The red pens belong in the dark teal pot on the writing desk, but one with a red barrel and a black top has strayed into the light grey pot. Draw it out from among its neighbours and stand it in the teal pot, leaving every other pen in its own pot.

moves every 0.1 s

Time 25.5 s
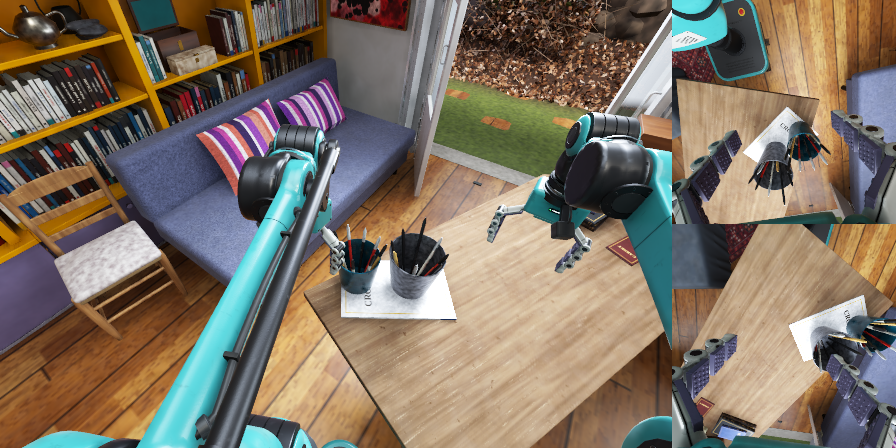C546 R594619347500600500420500560116e558556243 L488625350500600500420500560116e471552241

R500500498500500500483 L500499498
R500503501501499501500
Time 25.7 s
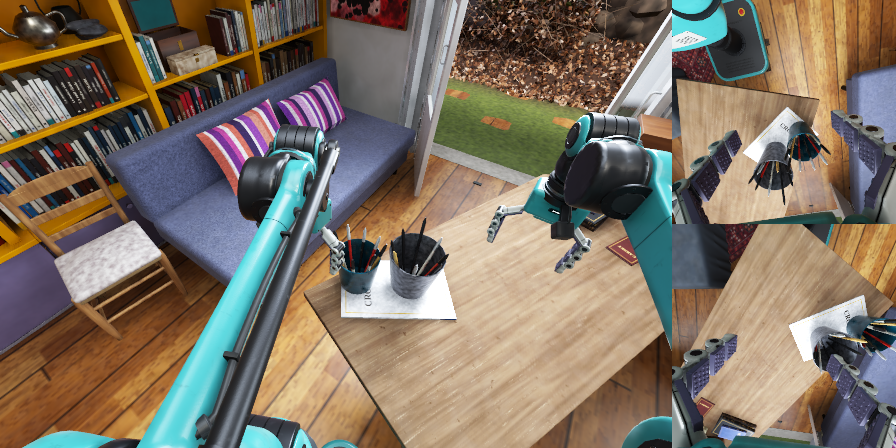C546 R594619347500600500420500560113e558556243 L488625350500600500420500560116e471552241

R499509507502498501466
R499518515503496503500
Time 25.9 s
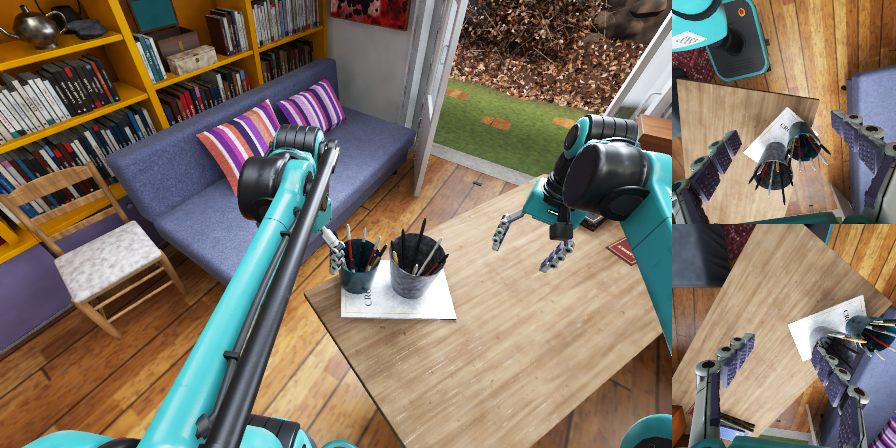C546 R594621348499600501419499559081e558557243 L488625350500600500420500559116e471552242

R498526524505494504481
R498534533507492505500
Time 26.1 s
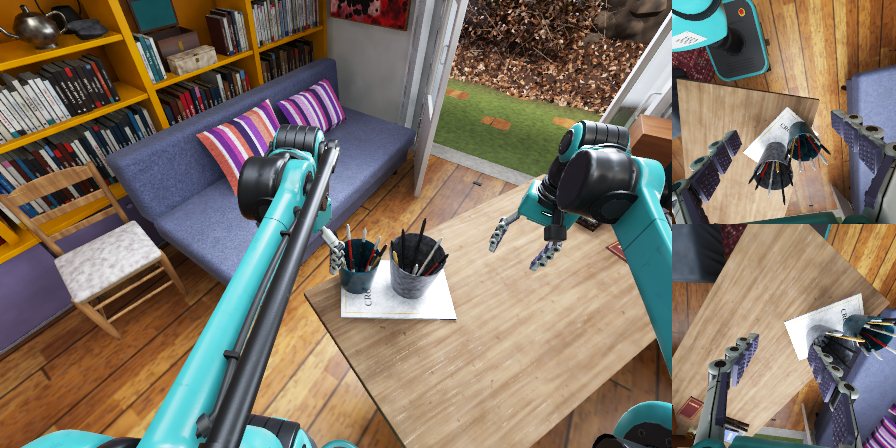C546 R594625352497600503417496556064e559558246 L488625350500600500420500559116e471552242

R497541540508491505476
R497546545509490506500
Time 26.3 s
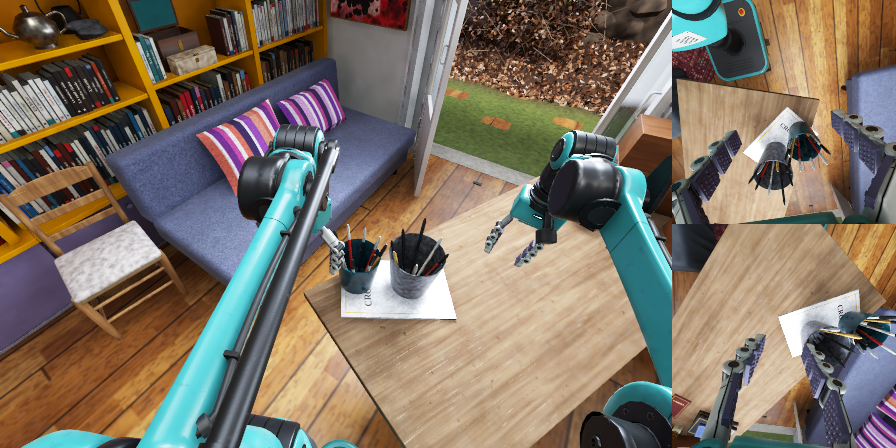C546 R593631358494600507415492552046e560560249 L488625350500600500420500559116e471552242

R496549548510489506476
R496550550511489506500
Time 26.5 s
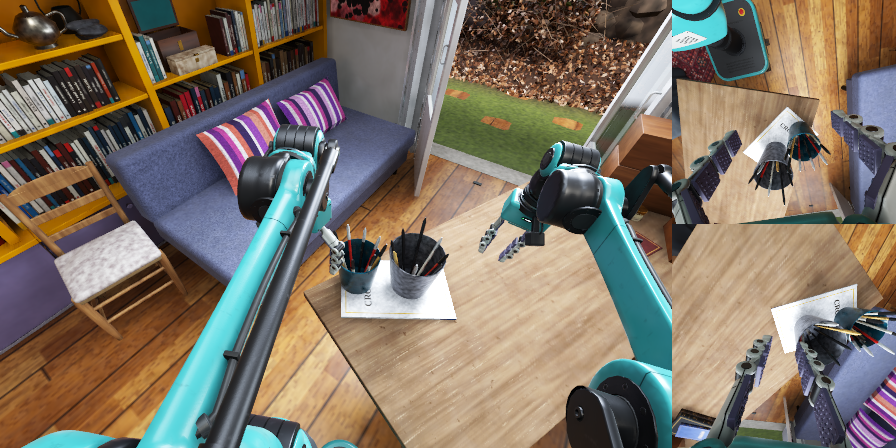C546 R593639366491599511412487546029e562563254 L488625350500600500420500559116e471552241

R496551550512489506500
R496551549512490506500
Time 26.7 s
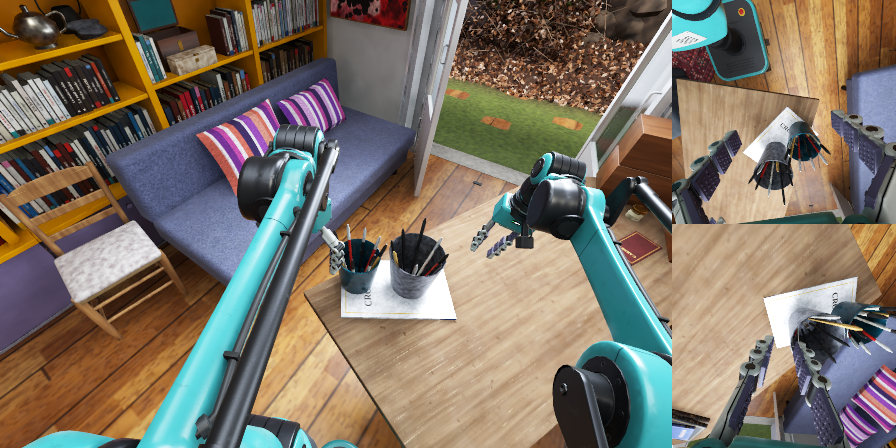C546 R592647374487598516410481540029e564567260 L487625350500600500420500559116e471552241

R496551546512490506500
R495548541511491505500
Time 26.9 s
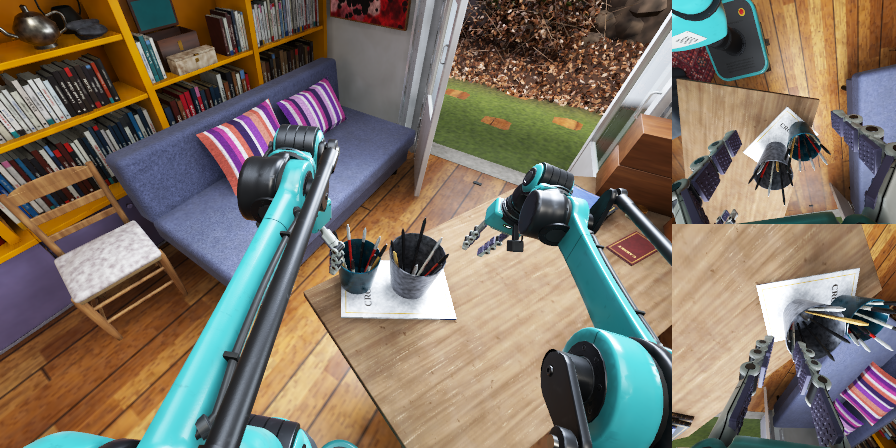C546 R591655381483596521409476534029e566572265 L487625350500600500420500559116e471552241

R495544534510492504500
R494537526508494503500
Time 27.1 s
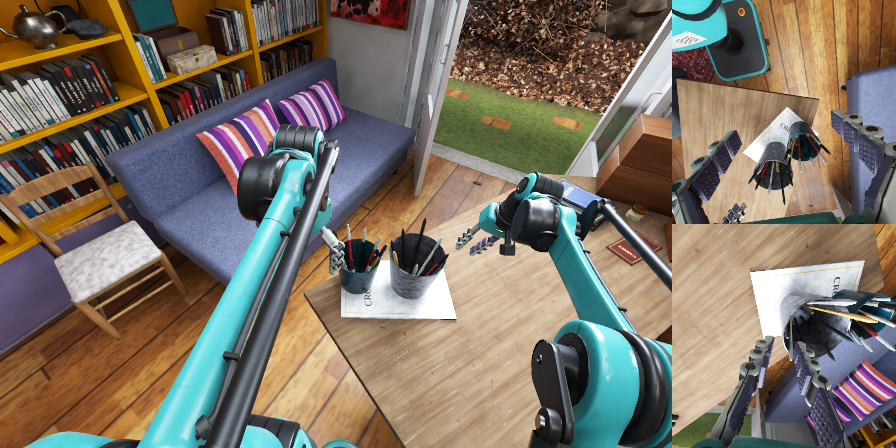C546 R590662387480595525408473529029e568576269 L487625350500600500420500559116e470552241

R494530517506495502500
R496521510505497501500
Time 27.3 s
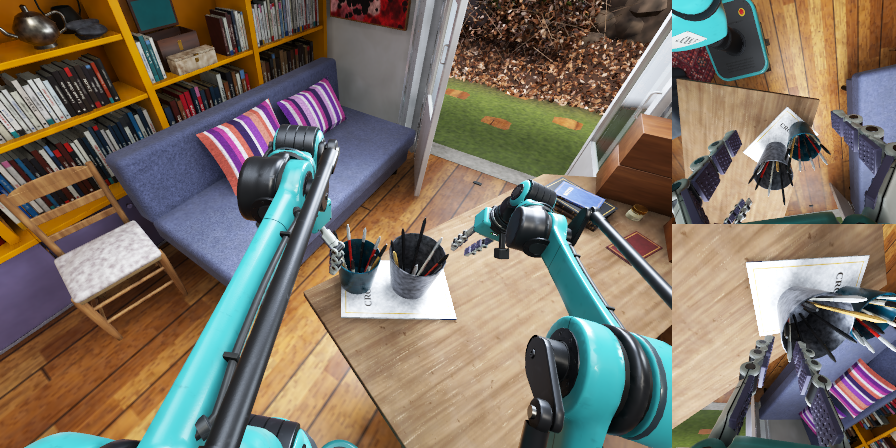C546 R590666389478594527408471526029e569579272 L487625350500600500420500559116e470552241

R498512505503498501500
R499505501
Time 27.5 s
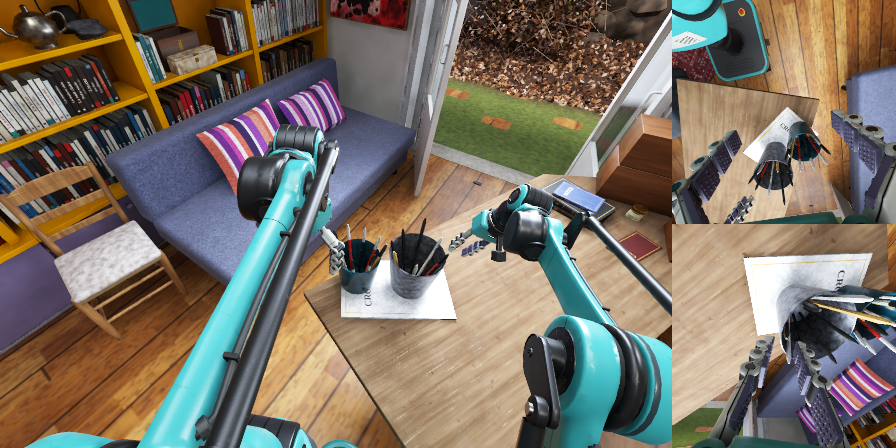C546 R589669390477593529408470524029e569580273 L487625350500600500420500559116e471552241

hold
hold
hold
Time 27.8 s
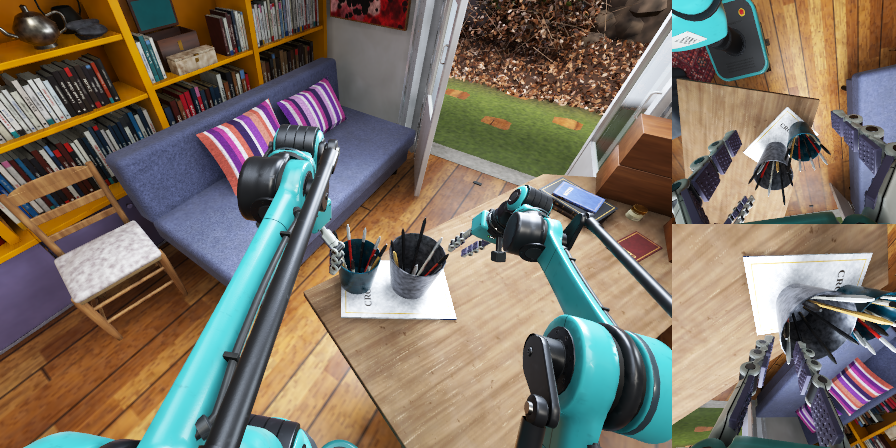C546 R589669391477593529408470524029e569581273 L487625350500600500420500559116e471552241

hold
hold
R501498497
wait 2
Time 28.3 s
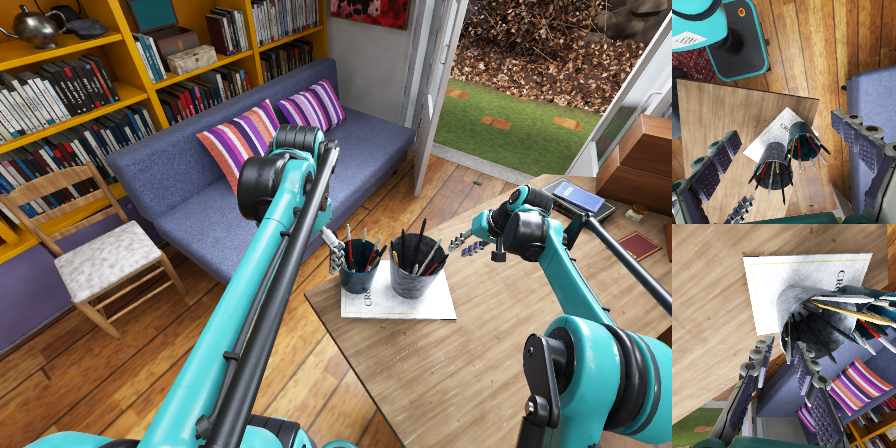C546 R589669390477593529408470524029e569580273 L487625350500600500420500559116e471552241

hold
hold
R498505501499500500500
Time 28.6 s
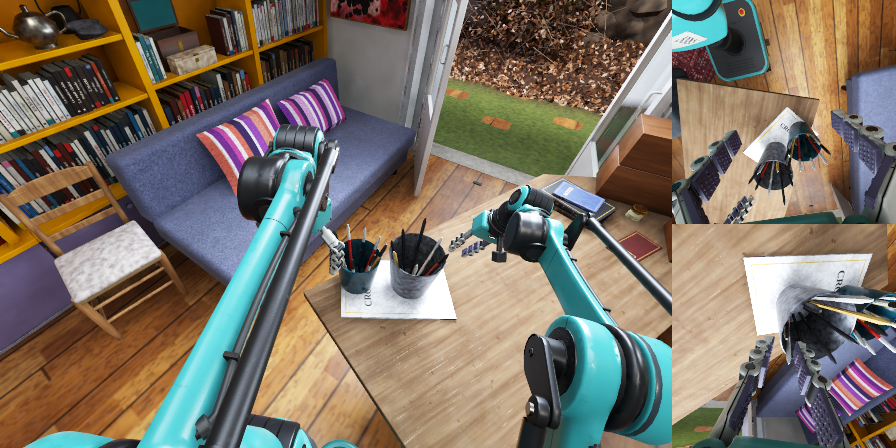C546 R589669390477593529408470524029e569580273 L487625350500600500420500559116e471552241

R495512503498500500500
R493519505497501501500
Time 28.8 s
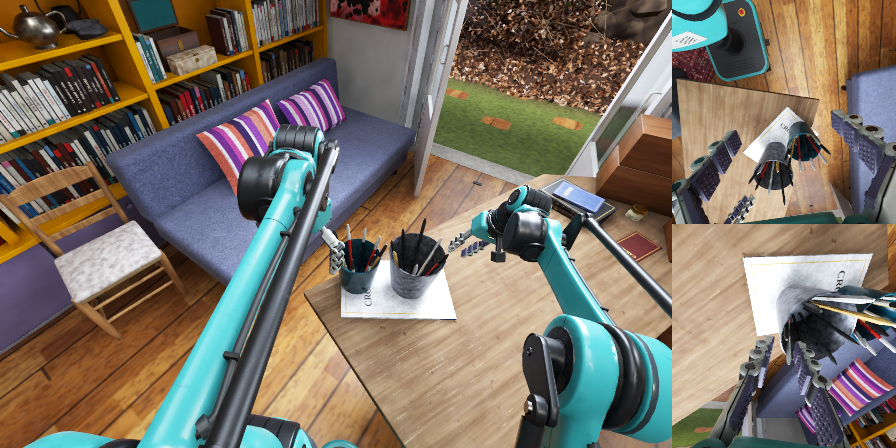C546 R589670391477593528408470524029e569581274 L487625350500600500420500559116e471552241

R492523506497501501500
R492523506497501501500
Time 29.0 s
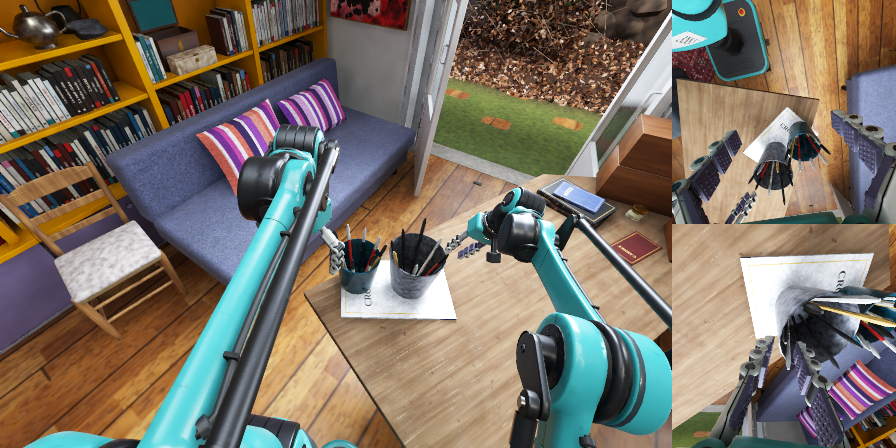C546 R587673392477594526408470525029e569584276 L487625350500600500420500559116e471552241

R493521505
R494517504498500500500
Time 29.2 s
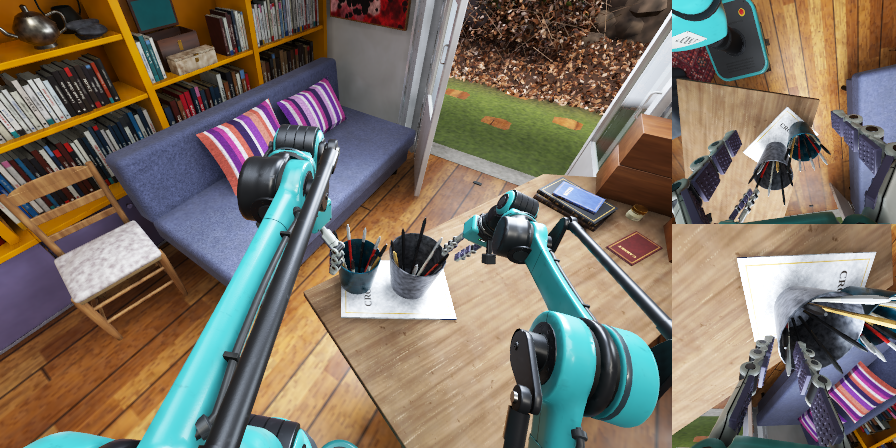C546 R587676393477594525408470526029e569586278 L487625350500600500420500559116e471552241

R495514503
R496510502
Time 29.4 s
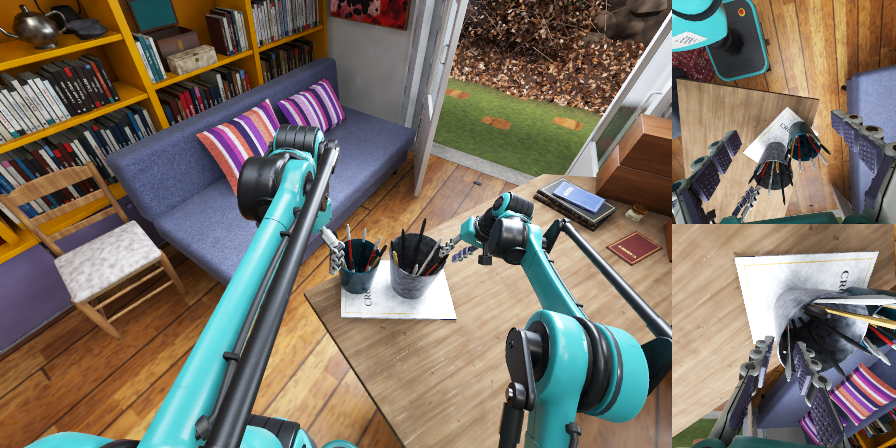C546 R585679394477594524408470526029e569588279 L487625350500600500420500559116e471552241

R497508502
hold
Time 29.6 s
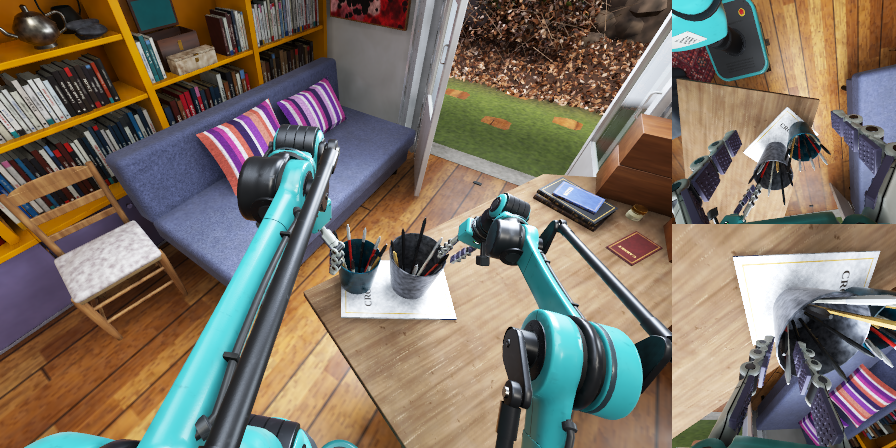C546 R585681394477594524408470526029e569589280 L487625350500600500420500559116e471552241

R499502500
hold
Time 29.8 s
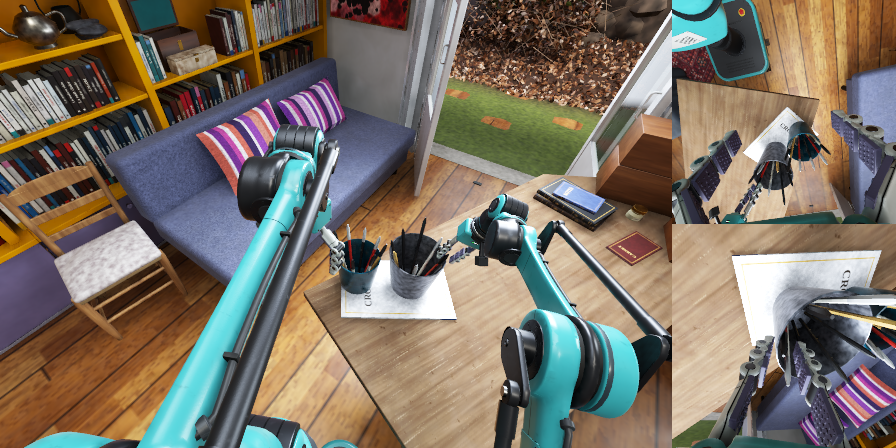C546 R585682394477594524408470526029e569590280 L487625350500600500420500559116e471552241

R500499498500500500470
hold
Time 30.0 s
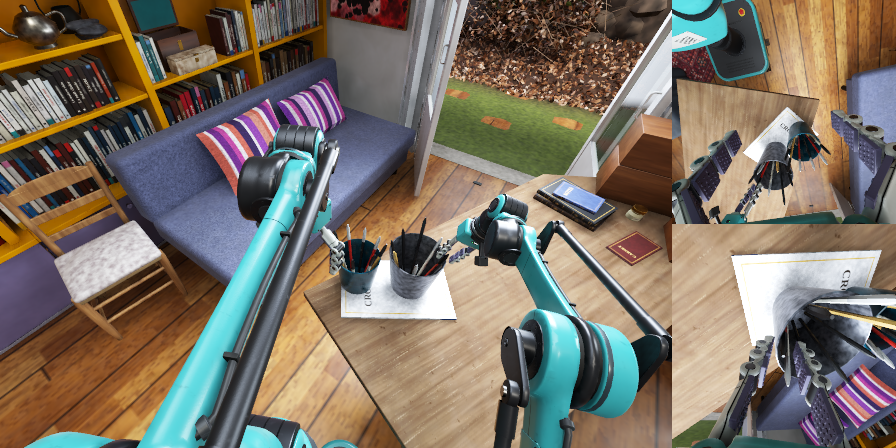C546 R585682394477594524408470526029e569590280 L487625350500600500420500559116e471552241

hold
hold
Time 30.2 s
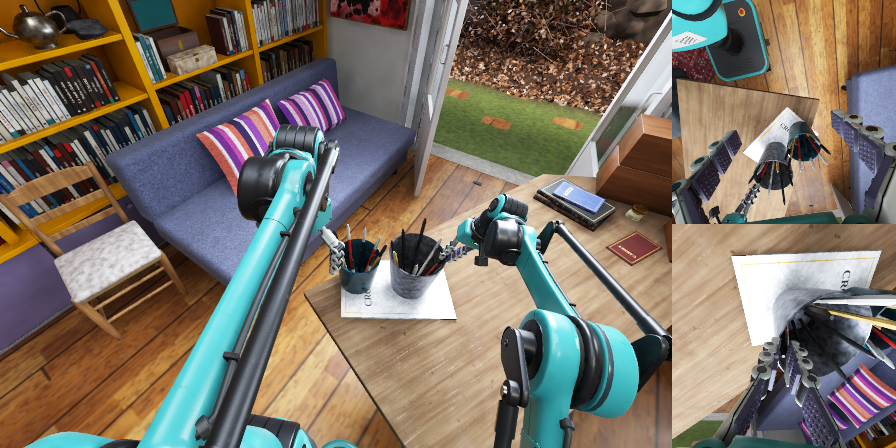C546 R585682394477594524408471526012e569589280 L487625350500600500420500559116e471552241

hold
hold
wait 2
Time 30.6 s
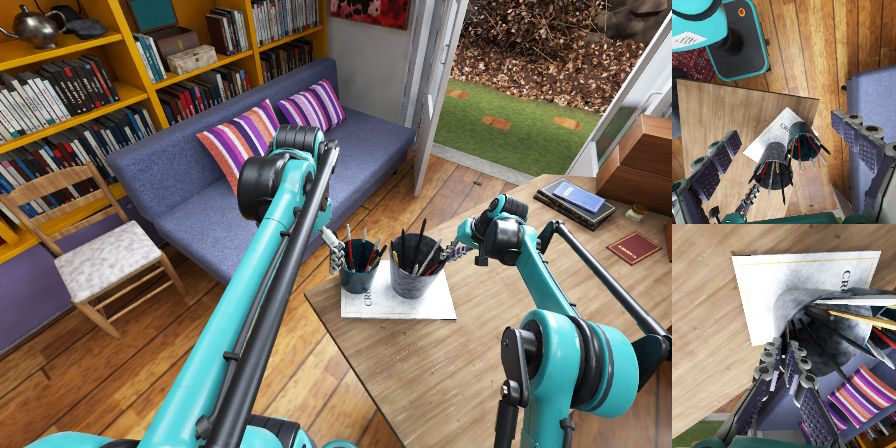C546 R585682394477594524408471526008e569589280 L487625350500600500420500559116e471552241

R500492499
R500484499
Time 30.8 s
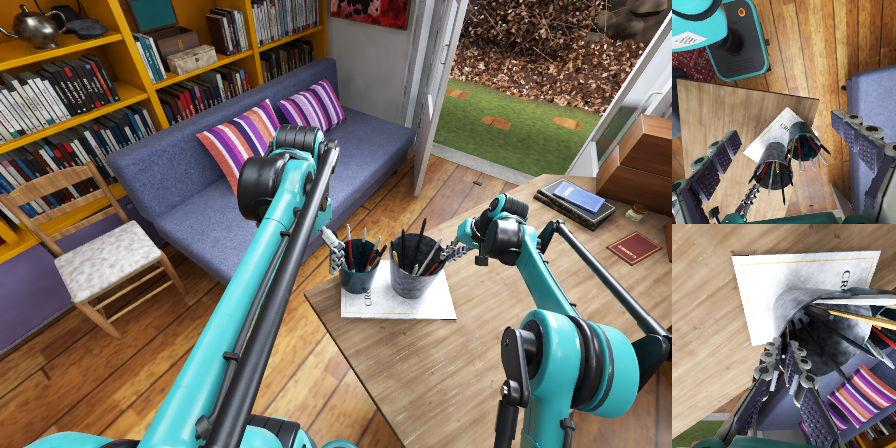C546 R585681394477594524408471526008e569589280 L487625350500600500420500559116e471552241

R500473499
R500463498
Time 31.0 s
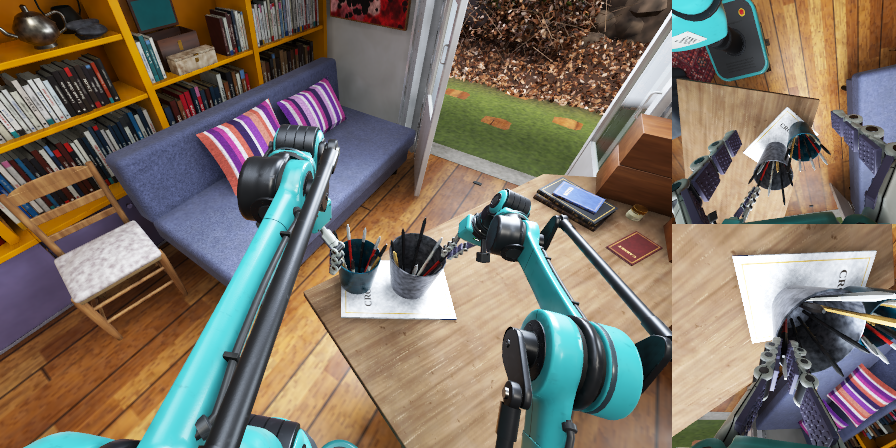C546 R585678394477594524408471526008e568588279 L487625350500600500420500559116e470552241

R500452498
R500442498
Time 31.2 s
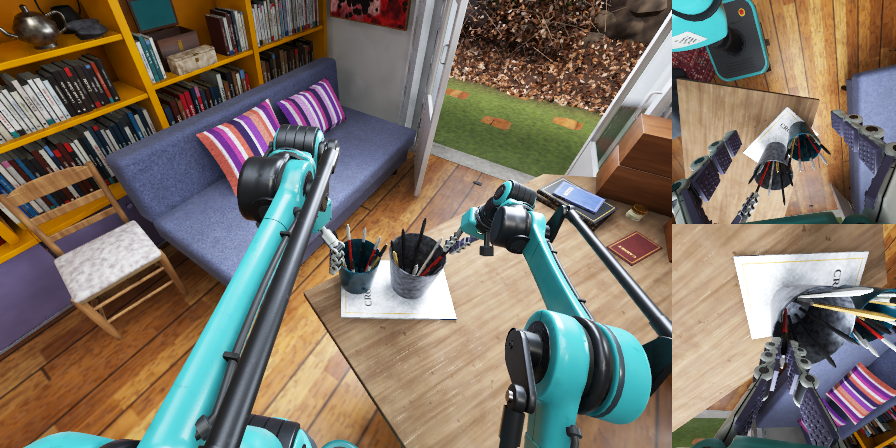C546 R585670394477594524408471527008e568586278 L487625350500600500420500559116e471552241

R499435498501502500500
R498430497501503499500
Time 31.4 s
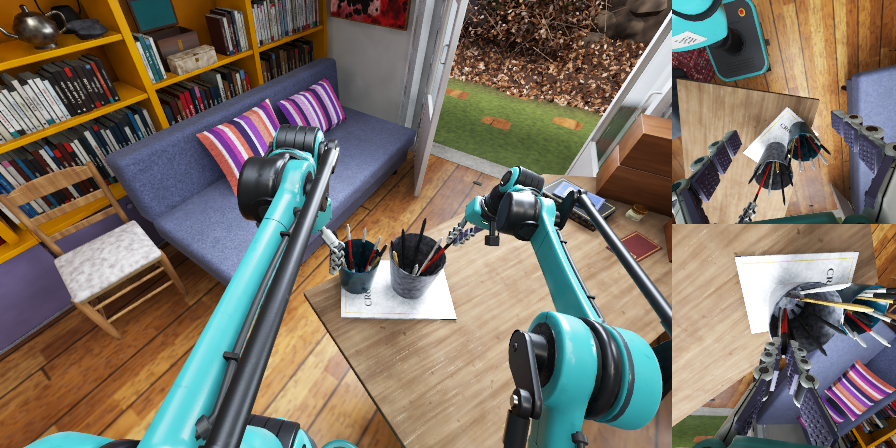C546 R584660394477594524408471527008e567584276 L487625350500600500420500559116e471552241

R497428496501505499500
R495427496501506498500
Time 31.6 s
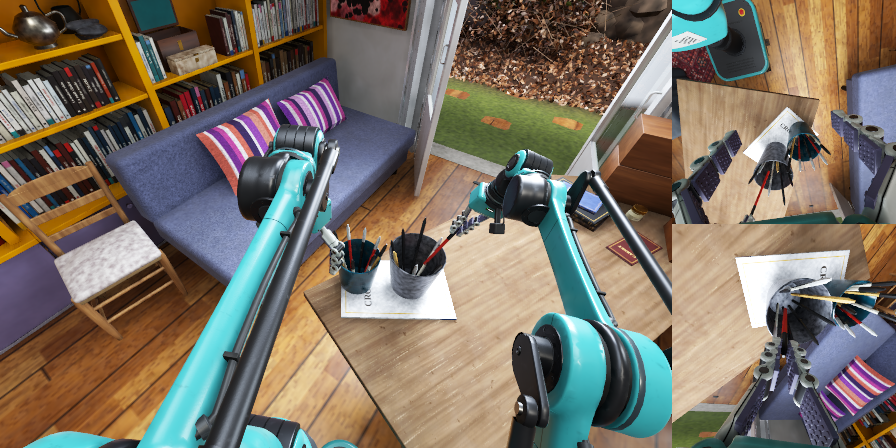C546 R584649394478594524409471529008e566581274 L487625350500600500420500559116e470552241

R491428496501507498500
R484431497500507498500
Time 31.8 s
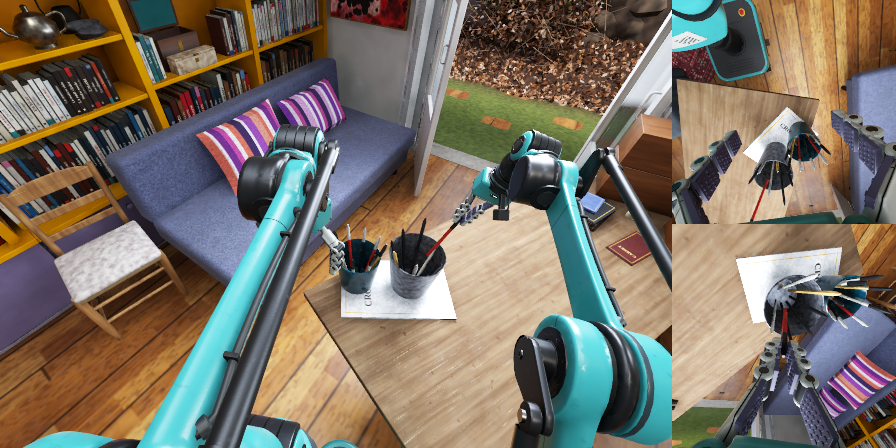C546 R583638394480595525410472533008e565578272 L487625350500600500420500559116e471552241

R470439497500507498500
R456450498500507498500
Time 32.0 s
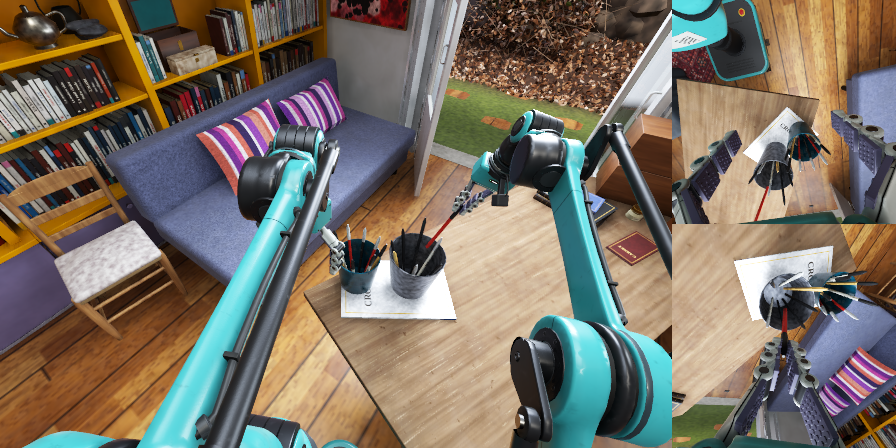C546 R579629394482595525411474536008e563577272 L487625350500600500420500560116e470552241

R443465499501507498500
R434478500501507499500
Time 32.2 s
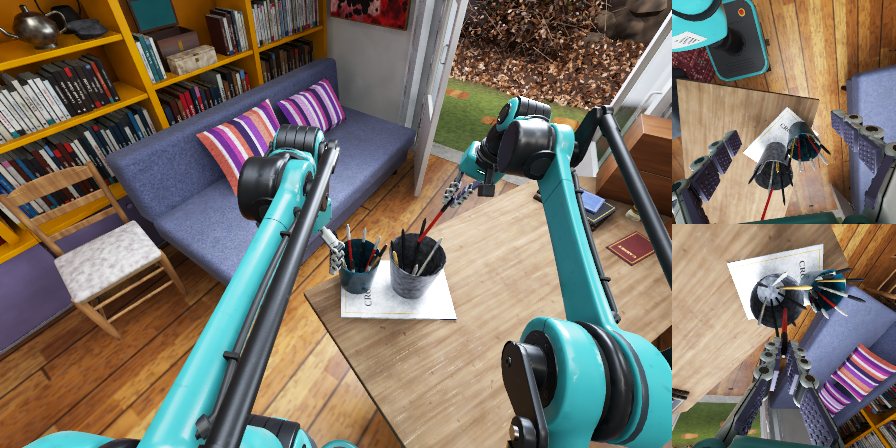C546 R570624394484595526412475539008e560575270 L487625350500600500420500560116e470552241

R430488500500507499500
R429494501500507499500
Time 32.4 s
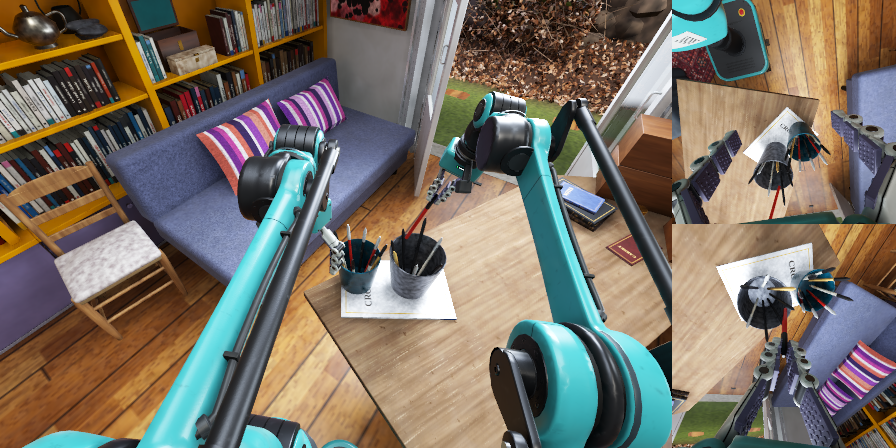C546 R560622394486595527413475543008e555572269 L488625350500600500420500559116e471552241

R430497501500507499500 L501499498
R432498501500506499500
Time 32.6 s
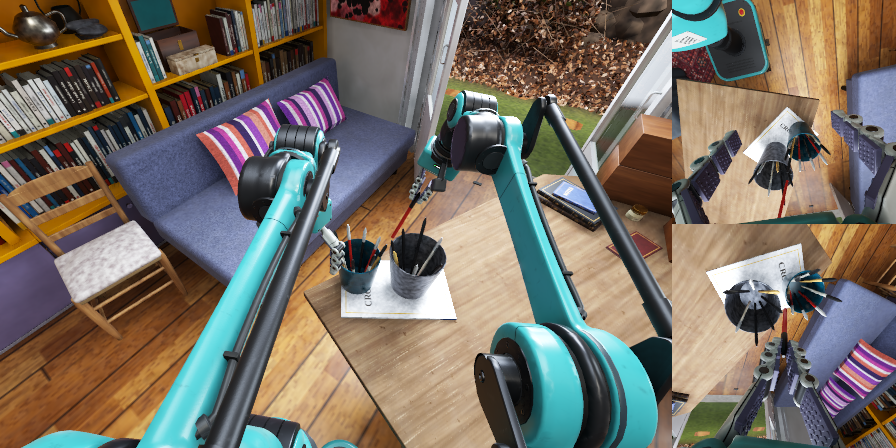C546 R549622395488595527415476546008e551571268 L488625350500600500420500559116e471552241

R438500500500505499500
R447502500500505499500
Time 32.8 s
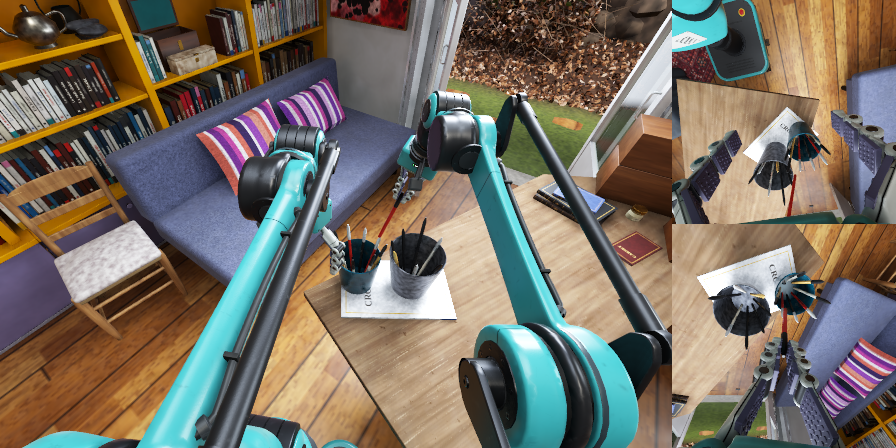C546 R539622395489596527416477548008e547571268 L488625350500600500420500559116e471552241

R460506499
R472508499500503499500 L501499498
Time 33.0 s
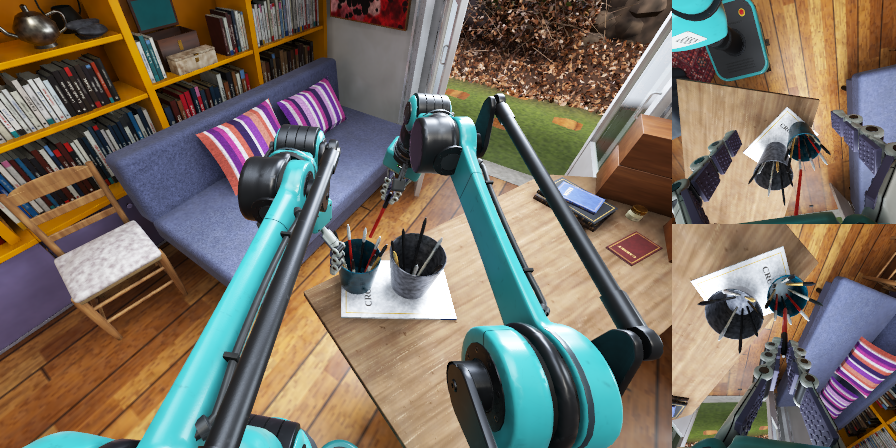C546 R533623395490596528417477550008e544571268 L488625350500600500420500559116e471552241

R483507499
hold
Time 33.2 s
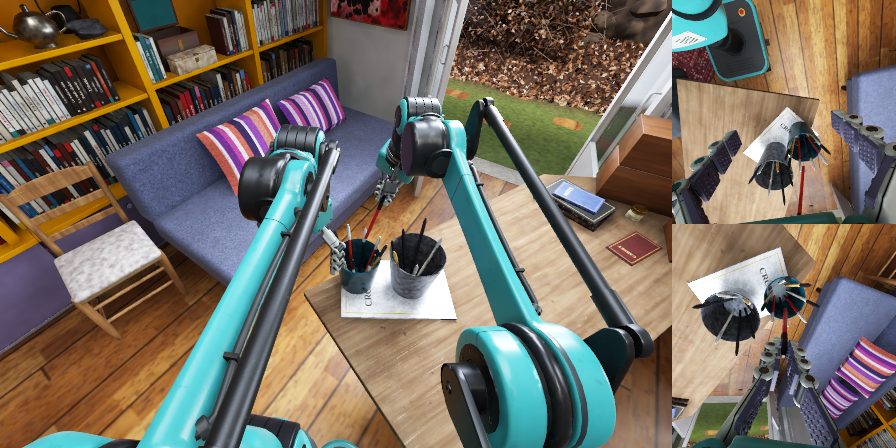C546 R531624395491596528417478551008e543571268 L488625350500600500420500559116e471552241

hold
hold
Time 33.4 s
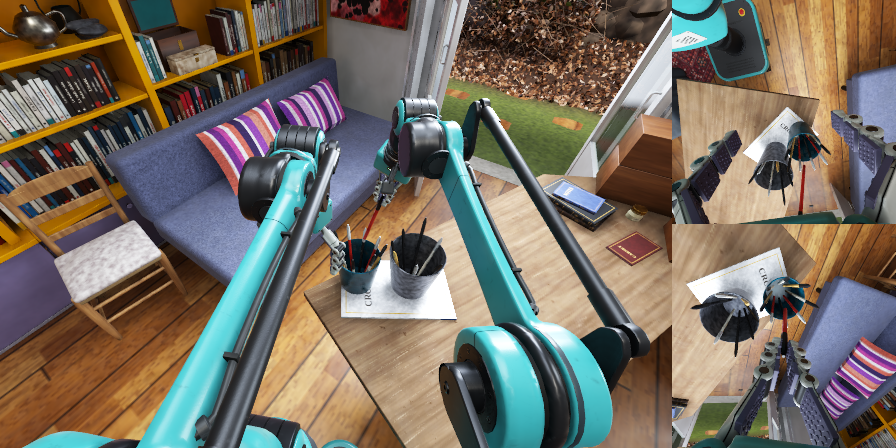C546 R530625396491596528417478551008e543571268 L488625350500600500420500559116e471552241

hold
R500509497
R500520497
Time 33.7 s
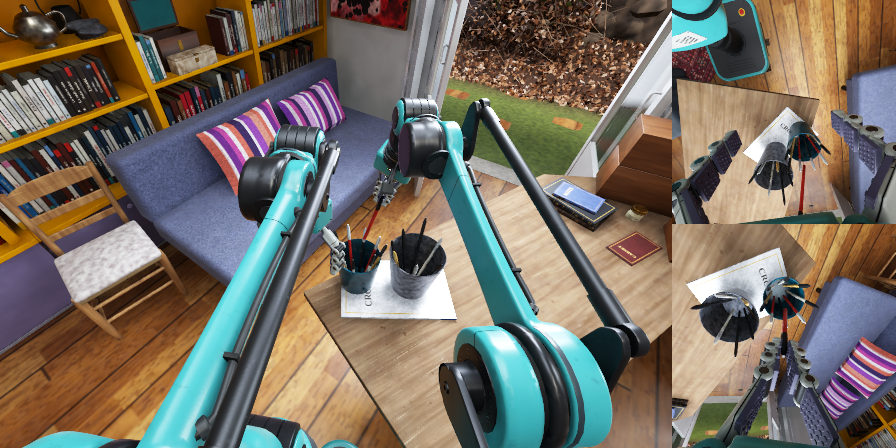C546 R530625396491596528417478551008e542571268 L488625350500600500420500559116e471552241

R501535497
R501547498
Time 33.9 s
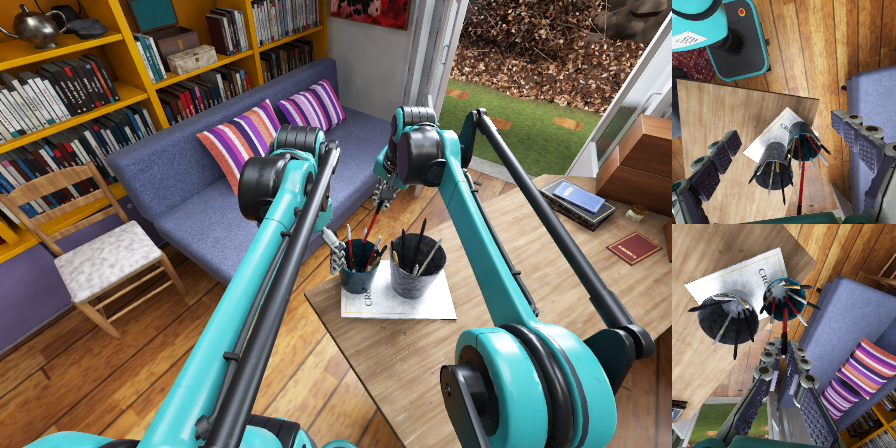C546 R530630395491596528417477551008e542571267 L488625350500600500420500559116e471552241

R501559498
R500567499
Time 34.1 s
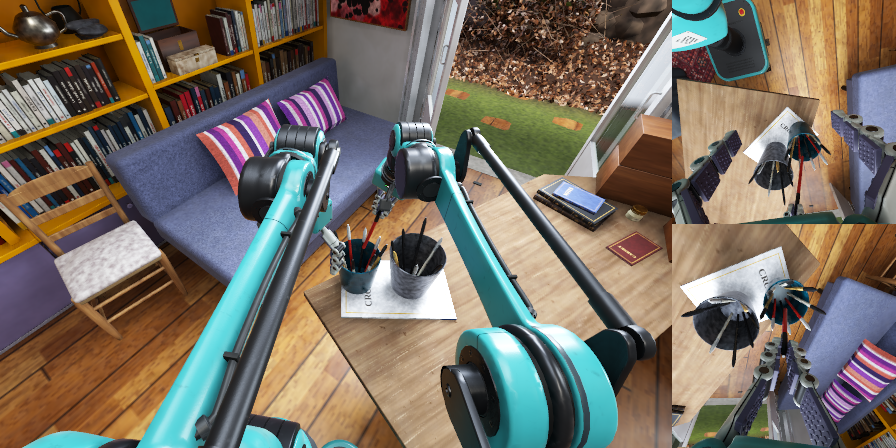C546 R530636395491596528417477551008e543571267 L488625350500600500420500559116e471552241

R500570498
R500569498
